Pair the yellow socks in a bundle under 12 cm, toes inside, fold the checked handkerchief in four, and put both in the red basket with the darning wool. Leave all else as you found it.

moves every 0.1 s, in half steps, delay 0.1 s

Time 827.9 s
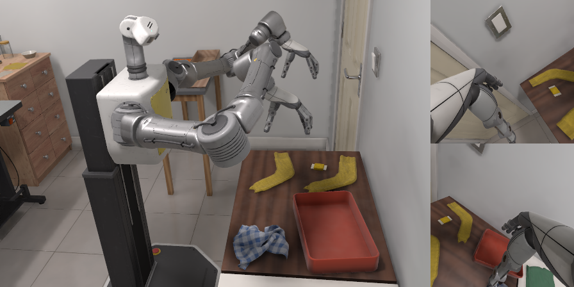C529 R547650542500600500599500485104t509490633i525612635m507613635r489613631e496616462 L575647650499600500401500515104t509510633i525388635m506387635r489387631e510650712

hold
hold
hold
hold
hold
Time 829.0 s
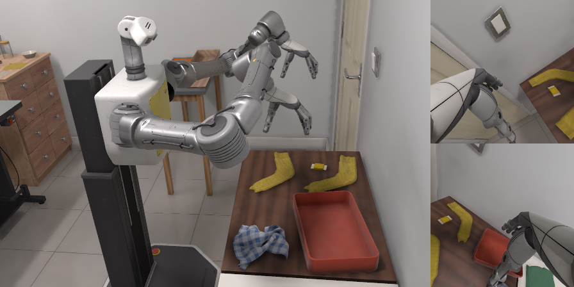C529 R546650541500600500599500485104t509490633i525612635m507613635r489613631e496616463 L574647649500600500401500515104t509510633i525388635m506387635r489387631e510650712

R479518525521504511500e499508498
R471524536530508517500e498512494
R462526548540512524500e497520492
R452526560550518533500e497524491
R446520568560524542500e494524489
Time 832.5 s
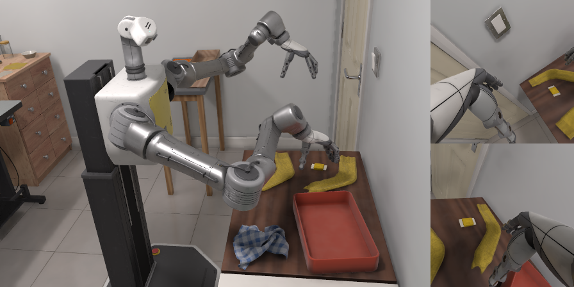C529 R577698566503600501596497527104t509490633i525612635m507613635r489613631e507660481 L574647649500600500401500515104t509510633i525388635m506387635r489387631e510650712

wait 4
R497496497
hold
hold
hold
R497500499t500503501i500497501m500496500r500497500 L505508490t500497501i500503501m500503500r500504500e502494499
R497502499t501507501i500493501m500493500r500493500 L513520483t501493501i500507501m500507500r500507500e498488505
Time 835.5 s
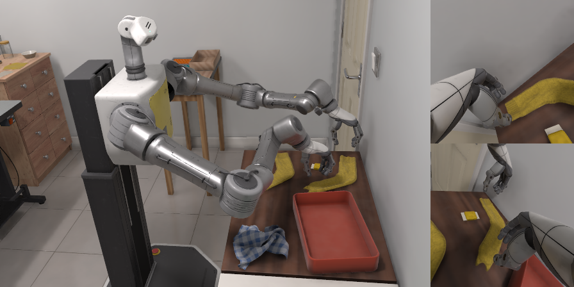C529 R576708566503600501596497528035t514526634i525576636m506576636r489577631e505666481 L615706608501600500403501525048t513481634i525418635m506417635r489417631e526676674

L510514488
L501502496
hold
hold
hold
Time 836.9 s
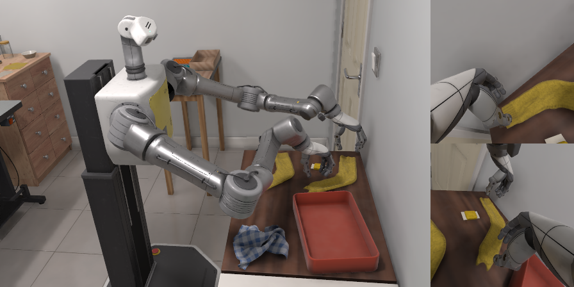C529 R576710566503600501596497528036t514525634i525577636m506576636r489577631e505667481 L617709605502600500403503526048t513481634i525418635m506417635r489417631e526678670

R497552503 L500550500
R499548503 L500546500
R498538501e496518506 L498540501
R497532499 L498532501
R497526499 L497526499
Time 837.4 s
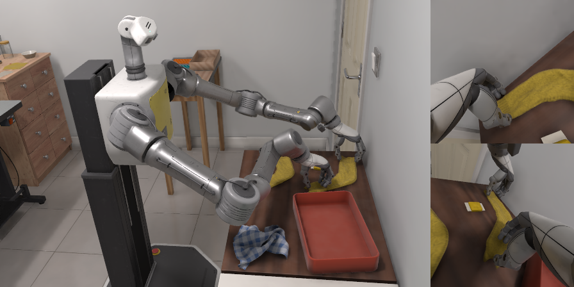C529 R576723566502600501596497528036t514525634i525577636m506576636r489577631e503675483 L617723606502600500404502527048t513481634i525418635m506417635r489417631e523684669

R497516499 L497514499
Rm500501500
hold
hold
Rt500503500i500496500m500496500r500496500 Lt501497500i500503500m500503500r500504500
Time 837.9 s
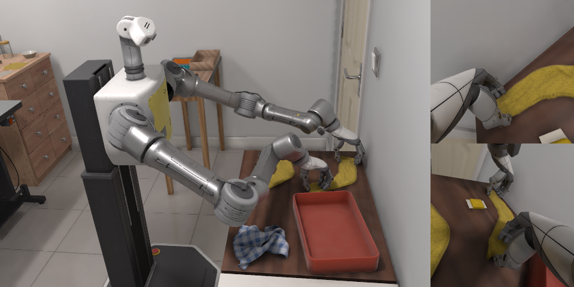C529 R576724566503600501596497528035t514525634i525577636m506576635r489577631e502675483 L617724606502600500404502527047t513481634i525418635m506417635r489417631e523684669

R500510500t501504500i500495500m500495500r500495500 Lt501495500i500505500m500505500r500505500
Ri500494500m500495500r500495500 Lm500505500r500505500
Ri500494500m500495500r500495500 Li500505500m500505500r500505500
Rt501505500i500494500m500495500r500495500 Lt501495500i500505500m500505500r500505500
Ri500494500m500495500r500495500 Lm500505500r500505500
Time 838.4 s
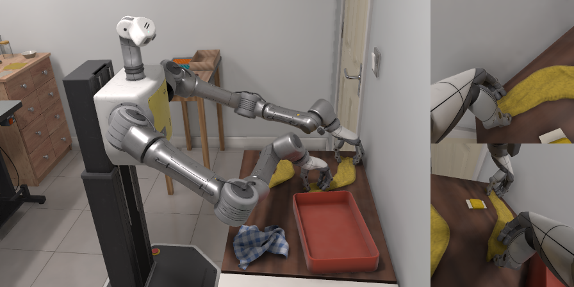C529 R576724566503600501596497528030t514525634i525571636m506571635r489571631e503675483 L617724606502600500404502527041t514480634i525423635m506423635r489423631e523684668

Rt501506500i500494500m500495500r500495500 Li500505500m500505500r500505500
Rt501507500i500494500m500495500r500495500 Lt501494500i500505500m500505500r500505500
Rt501508500i500494500m500495500r500495500 Li500505500m500505500r500505500
Rt502509500i500493500m500495500r500495500 Lt501493500i500505500m500505500r500505500
Rt502510499i500493500m500495500r500495500 Lt501492500i500505500m500505500r500505500
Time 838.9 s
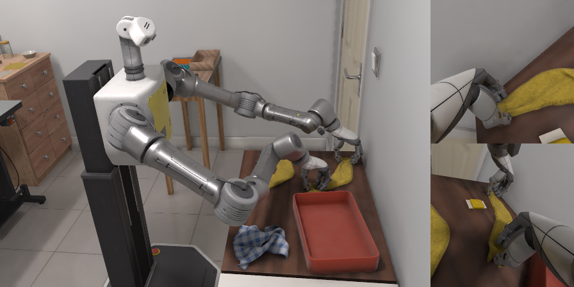C529 R576724566502600501596498528021t514526635i525562636m506564636r489563631e503675483 L617724606502600500404502527033t514479634i525431635m506431635r489431631e524684668

Rt502512499i500493499m500494500r500495500 Lt501492500i500505500m500505500r500505500
Rt502512499i500493499m500494500r500495500 L499510498t502490499i500505500m500505500r500505500
Rt502511499m500494500r500495500 Lt502489499i500505500m500505500r500505500
Rt502512498i499497499m500494499r500494500 Lt502489499i500505500m500505500r500505500
Rt502513499 Lt502490500i500505500m500505500r500505500
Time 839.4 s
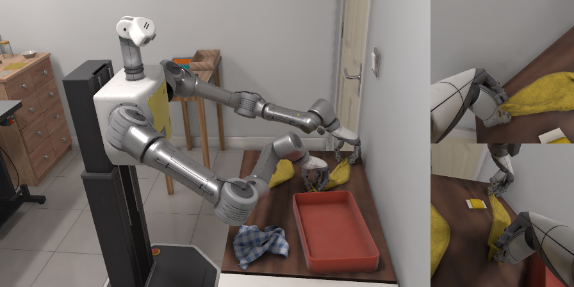C529 R576724566502600501596498528007t515530636i526553635m506555636r489555632e503675483 L617724606502600500404502527022t514476635i525438636m506439635r489439631e524684668

Rt502512499m500497500 Lt502490500i500505500m500505500r500505500
Rt502512499 Lt502489499i500506500m500505500r500505500
Rt502514498 Lt502487499i500506499m500505500r500505500
Rt503515498i500501500 Lt502487499m500504500
Rt502517495i499498499m500497498 Lt502487499
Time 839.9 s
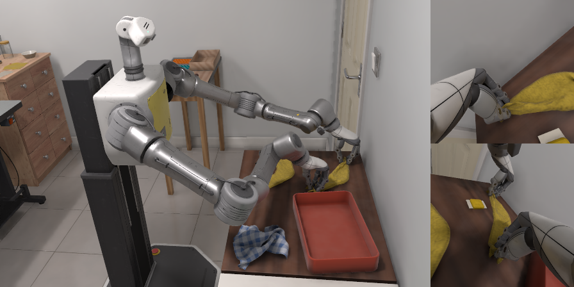C529 R576723566502600501596498528000t516536637i525552635m507551636r489551632e503675483 L617724606502600500404502527009t515471636i525446636m506447636r489446632e524684668

Rt503523492i498493497m499495497 Lt502487499
Rt504527490i498490496m499494496 Lt502486498
Rt503527491 Lt503485498
Rt503526491
Rt503526491m500494497 Lt503483495i499505498m500503498
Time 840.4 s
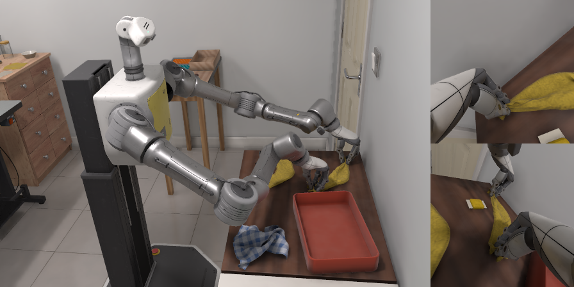C529 R576724566502600501596498528000t516539636i526552635m506552635r489551632e503675483 L617723605502600500404502527003t516466637i525448635m506448636r489448632e524684668

Rt503526491 Lt503476493i498508497m500506497
Rt503526491 Lt504472490i497511495m499507496
Rt503526491 Lt504472491
R503512501t503526491 Lt504472491
Rt503526491 Lt504472491
R503512501t503526491 L501510502t504472491i496508496
R504510501t503526491 Lt504472490
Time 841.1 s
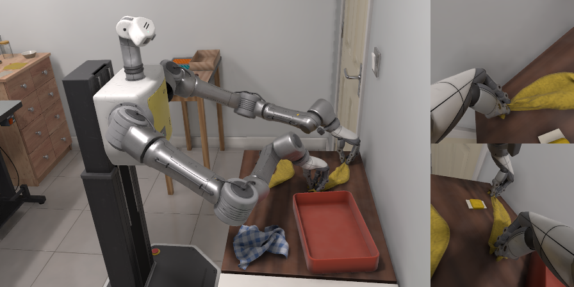C529 R576724566502600501596498528000t516539636i526552635m507552636r489551632e503675484 L617723605502600500404502527000t516464636i526450634m506447636r489448632e523684668

Rt503526491 Lt503473491
R504508501t503526491 L501508502t503473491i496510496
R504508501t503526491 Lt503473491
R505508502t503526491 L501506502t503473491
Rt503526491 Lt503473491
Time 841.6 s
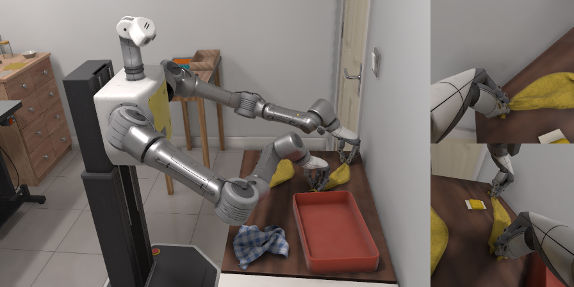C529 R577724566502600501596498528000t517539636i526552635m507552636r489551632e503675484 L617723605502600499404502527000t516463636i525448635m506447636r489448632e523684668

R503506501t503526491 Lt503473491
Rt503526491 Lt503473491
Rt503525491 L498504501t503473491
R502506499t503525491 Lt503473491
Rt503525491 Lt503473491
Rt503525491 Lt503473491
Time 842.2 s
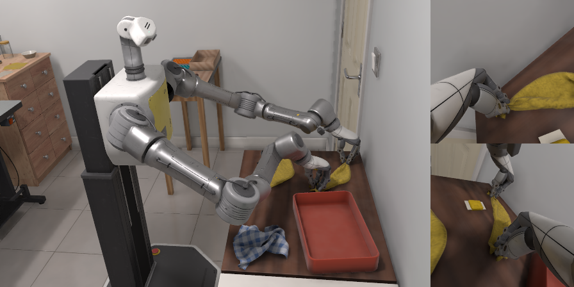C529 R578724567502600501596498528000t517539636i526552635m507552636r489551632e503675484 L617723605502600500404502527000t516463636i525448635m506447636r489448632e523684669

Rt503525491 Lt503473491
Rt503525491 Lt503473491
Rt503525491 Lt503473491
Rt503525491 Lt503473491
R500498500t503525491 L498498501t503473491
R498486501t503525491 L496486501t503474491e504490505
R496464501t503525491 L494464502t503474491e508480510
R494438502t503525491 L490436502t503474491
R492422503t503525491 L487420500t503474491
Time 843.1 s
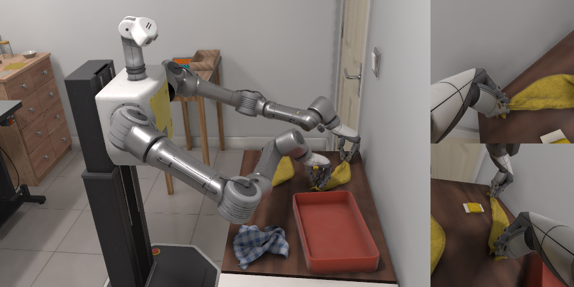C529 R578719567502600501596497527000t517540636i526552635m507552636r489551632e504673484 L617719606502600499404502526000t516463636i525448635m506447636r489448632e524682670

R492416503t503525491 L487416500t503474491
R492418501t503525491e518450496 L488418502t503474491
R494418502t503525491 L489418500t503474491
R494428502t503525491 L490428502t503474491
R494448502t503525491 L491446499t503474491
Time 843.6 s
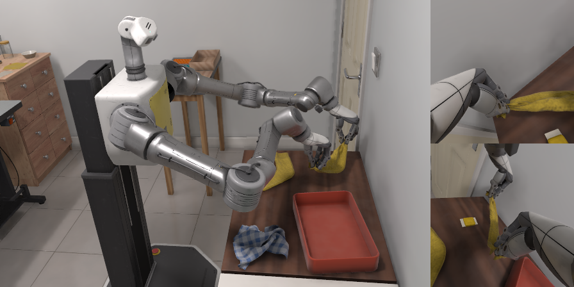C529 R577699568503600501596497528000t517540636i526552635m507552636r489551632e508662482 L614699606503600499404503527000t516463636i525448635m506447636r489448632e527675673

R496472499t503525491 L494470500t503474491
R498486501t503525491 Lt503474491
Rt503525491 Lt503474491
Rt503525491 Lt503474491
R497500499t503525491 Lt503474491
Rt503525491 Lt503474491
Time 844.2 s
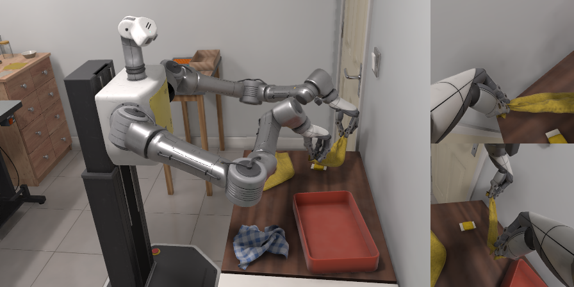C529 R576694568503600501596497528000t517540636i526552635m507552636r489551632e509658482 L614694606502600500404502527000t516463636i525448635m506447636r489448632e528671674

Rt503525491 Lt503474491
R497500499t503525491 Lt503474491
Rt503525491 Lt503474491
Rt503525491 Lt503474491
Rt503525491 Lt503474491
Rt503525491 Lt503474491
Rt503525491 Lt503474491
Rt503525491 Lt503474491
R489502500500498500500t503525491 L485500501500498500500t503474491
R477506500500494500500t503525491 L467504503500494500500t503474491
R453512500500490500500t503525491 L440510509500490500500t503474491
R432516501500484500500t503525491 L411518513500484500500t503474491
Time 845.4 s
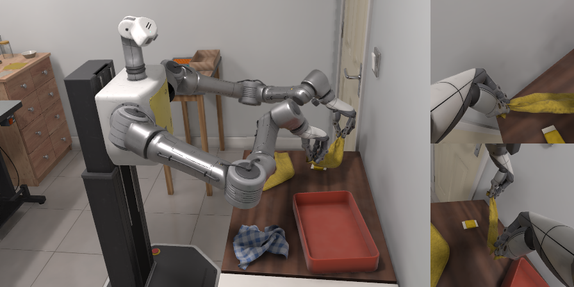C529 R574695568502600501595497530000t517540636i526552635m507552636r489551632e508659481 L610694607503600499403503524000t516463636i525448635m506447636r489448632e527673675

R417522500500480500500t503525491e473516465 L392522514500480500500t503474491e460542538
R413524500500478500500t503525491 L384524514500478500500t503474491e458542537
R411526500501478502500t503525491 L385526516501480502500t503474491
R413526502501480502500t503525491 L387530516501480502500t503474491
R419532506501484502500t503525491 L396534519501482504500t503474491
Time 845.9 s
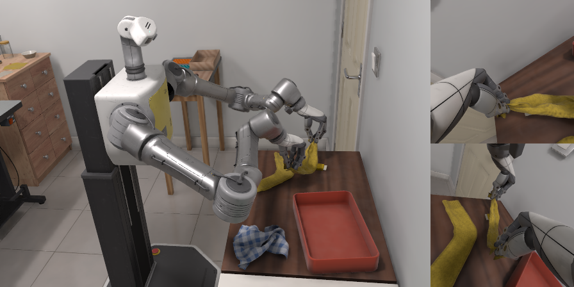C529 R553701568503600501589497546000t517540636i526552635m507552636r489551632e501664473 L583700611504600499400504507000t516462636i525448635m506447636r489448632e517683685

R426538512500486500500t503525491 L405540520501486504500t503474491
R432548518t503525491 L419548523t503474491
R438554522498496501500t503525491 L432556525501496502500t503474491e450530533
R446554522499498503500t503525491 L447556524t503474491
R458548519t503525491 L457550518t503474491
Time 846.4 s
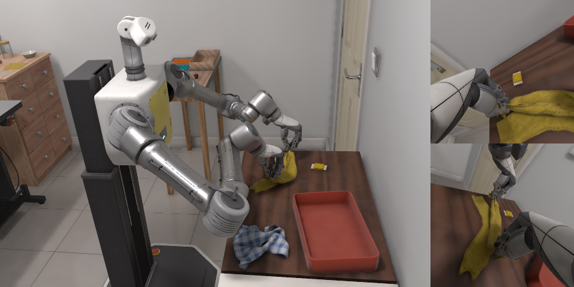C529 R535712572503600501585497553000t517540636i526552635m507552636r489551632e495674471 L562712616503600499400503498000t516462636i525448635m506447636r489448632e504694692

R471538513t503525491 L469542513t503474491
R479532507t503525491 L477534508t503474491
R487520505t502519493i497496498m499499498r500505501e492512503 L487522505t502480493i498506498m501503498r500497500
R492508503t499500498i500511502m500514501r499519502e497502499 Lt500495497i500492501m501491500r500491500
R496498499501500497500t497482499i501528502m500522501r500529500e499498498 Lt499509498i501481502m501481500r500480500
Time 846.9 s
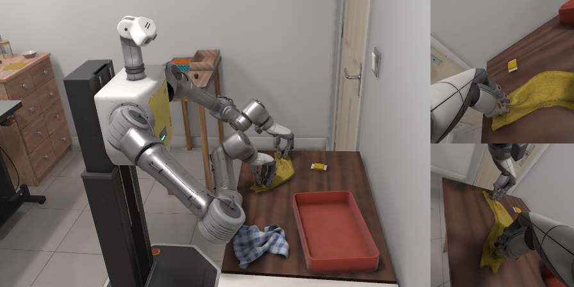C529 R530721575502600501584498554000t517541636i526554635m507554636r489554632e492682474 L556721619503600500400503498000t516462636i525447635m506446636r489447631e495698696

Rt496475499i500524500m500524500r500521499 Lt498514498i501478501m500476501
R497498497i499520498 Li500481499m500485499r500491499
Rm500511499r500507499 Lt499507500i500491498r500492500
Rt500497500
R496498499m500503500
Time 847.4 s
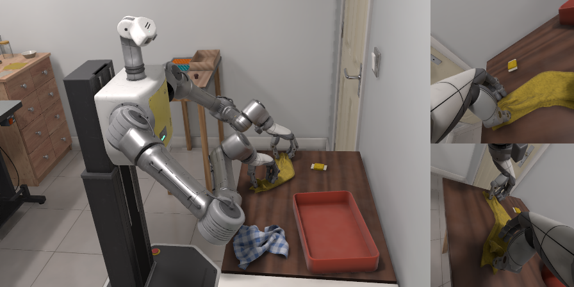C529 R529721575503600502584497554049t513518634i525583635m507582636r489581631e491682473 L556721619502600500400502498035t514475634i525424636m507424635r489426631e495698696

R495498498r500502500
R495498498502500499500
R495500498
R495500498501500497500
R495498498
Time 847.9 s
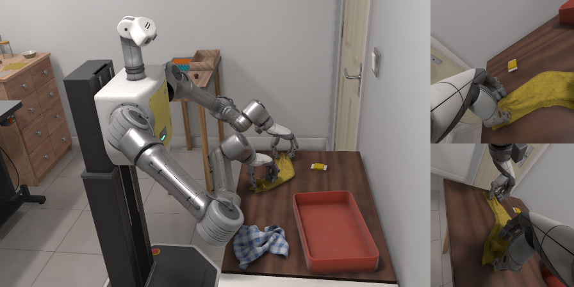C529 R528721574503600502584496554050t513517634i525584635m507584636r489584631e491683473 L556721619502600500400502498035t514475634i525424635m507423635r489423631e495698696

R495498498
R495498498
R495498498501500497500
R497498497
R497500497
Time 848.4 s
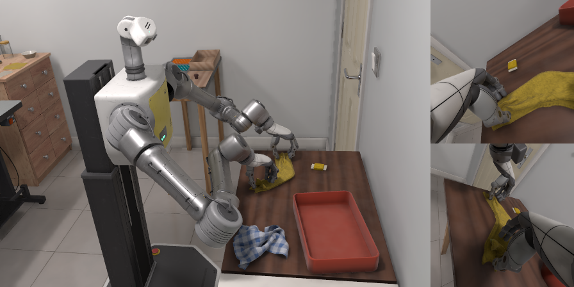C529 R528721574505600503584494553050t513517634i525584635m507584636r489584631e490683472 L556721619502600500400502498035t514475634i525424635m507423635r489423631e495698696

hold
R496498499
R496498499
R496498499502500499500
hold
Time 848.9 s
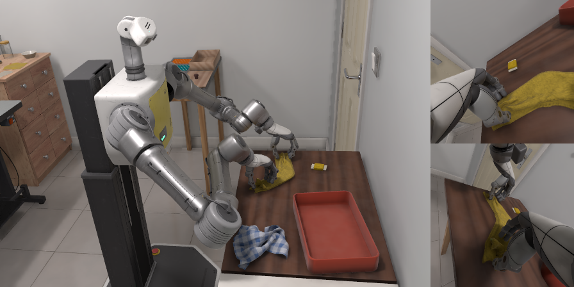C529 R527721574505600503584494553050t513517634i525584635m507584636r489584631e489684471 L556721619502600500400502498035t514475634i525424635m507423635r489423631e495698696

R497498497
hold
R497500499
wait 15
R498498501
hold
hold
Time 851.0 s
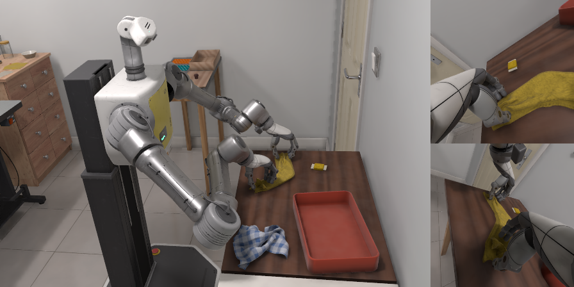C529 R527721573505600504584493553050t513517634i525584635m507584636r489584631e488684471 L556721619502600500400502498035t514475634i525424635m507424635r489423631e495698696

R497504499 L498484501
R497512499499500498500 L496468501t500502500i500498500m500498500r500498500
R497518499 L496446506t499505500i500495500m500495500r500495500
R498516501t500503500i500499501m500498500r500498500 L496436518502502499500t499508500i500492500m500492500r500492500
R500510500t501506500i500496501m500494500r500495500 L493436545503504501500
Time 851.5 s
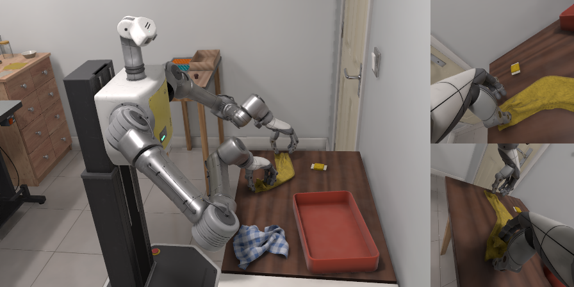C529 R527723573506600504584493553050t513517634i525584635m507584636r489584631e487686471 L556714620503600499400503498042t514478634i525421635m507420635r489420632e497697696

R500506500t501506500 L490448572501506502500e478452568
Ri500494500m500494500r500495500 L488460591499508503500
R503506501t501506500i500493500m500494500r500495500 L489466600501510502500
R503506501i500493500m500494500r500495500 L487468600501510502500
R503506501i500493500m500494500r500495500 L487470598501508502500
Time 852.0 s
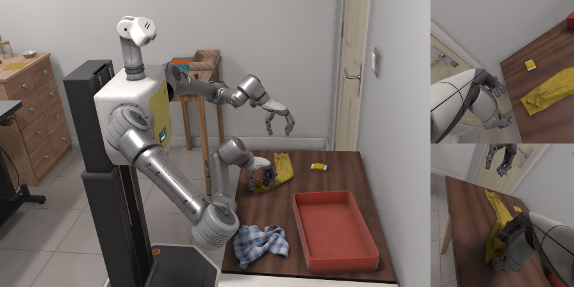C529 R527723574505600503584494554042t513518635i525576636m507575636r489576631e487686471 L553702640501600500400501505052t513483634i525416635m507415635r489415631e490685713

Rt501507500i500493500m500494500r500495500 L487470598500508500500
R502506499t501508500i500493500m500494500r500495500 L489468598500508500500
R503506501t502509499i500493499m500494499r500495500 L488468596501508502500
R504508501t502510499i500492499m500494499r500495500 L488472590501508502500
Ri500493500m500495500r500495500 L490478567
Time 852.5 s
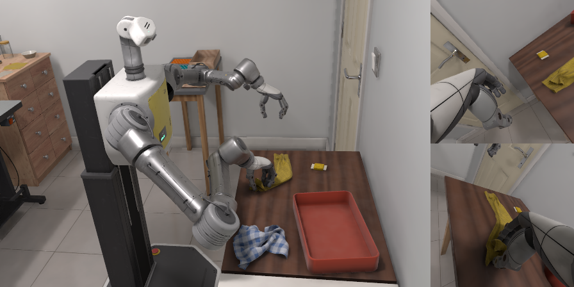C529 R528723574505600503584494554028t514522635i525566636m507566635r489569631e488686472 L550695665500600500401500513052t513483634i525416635m507415635r489415631e468668732

R502506499t501507500m500496500r500495500 L495484544502504499500
R504506501t501506500i499494500m500496500r500495500 L499492520
Rt501506500i499493499m500495500r500495500
R502506499t501507500i500493500r500495500 L497498499
R502506499t501507500i500494499m500496500r500495500
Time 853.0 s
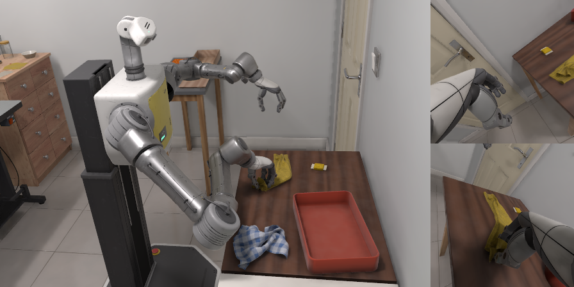C529 R529723575506600504584493553012t515530634i525557636m507558635r489561631e488686472 L550692674500600500401500516052t513483634i525416635m507415635r489415631e459661736

Rt501507500i500495499m500495500r500495500
R500506500t501508499r500495500
Rt501509499m500495500r500494500
R500506500t502509499
R500506500t501505499m499500500
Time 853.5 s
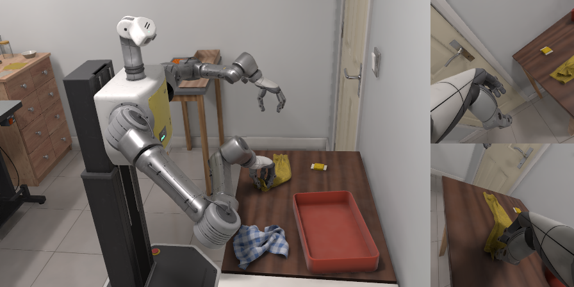C529 R530723575506600503584493554002t516535635i525552635m507553635r489553632e489686473 L550692674500600500401500515052t513483634i525416635m507415635r489415631e459661736

Rt502518495i498492497m499496498
R500508500t504531488i496486493m499492496
Rt505539482i494481490m499489494
Rt505539482
R499506498t505537483
Rt505537483
